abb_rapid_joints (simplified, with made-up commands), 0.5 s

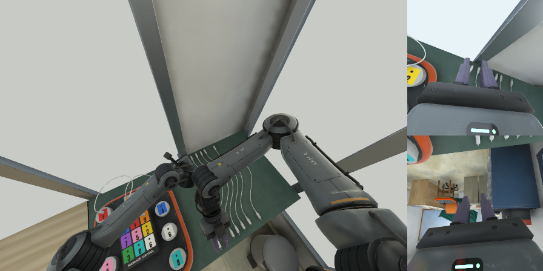R joints 78 28 -106 123 -68 24 1, 157 -70 1029, -71 10 -70, 0 -99 -14, 26. L joints 55 10 -78 90 -47 -80 -43, 559 -51 1028, 76 2 -65, 16 -98 15, 26. Torso joints 548. Base. Camera 224 -34 1671, 51 -27 -82, -46 -89 0
T_ROB_R: MoveAbsJ [77.6,27.8,-105.7,122.6,-68.0,24.2,1.2], v10, fine, tool0;
T_ROB_R: g_MoveTo 26.5;
T_ROB_L: MoveAbsJ [55.0,10.0,-77.7,90.4,-47.3,-79.9,-42.8], v10, fine, tool0;
T_ROB_L: g_MoveTo 25.6;
Set_torso [548.1];
Set_base [0.0,0.0,0.0];

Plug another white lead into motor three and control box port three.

T_ROB_R: MoveAbsJ [68.6,19.5,-115.7,110.8,-66.1,15.6,-0.9], v300, fine, tool0;
T_ROB_L: MoveAbsJ [60.4,-1.0,-101.1,68.9,-33.1,-68.8,-44.5], v300, fine, tool0;
Set_base [-0.1,0.1,0.0];
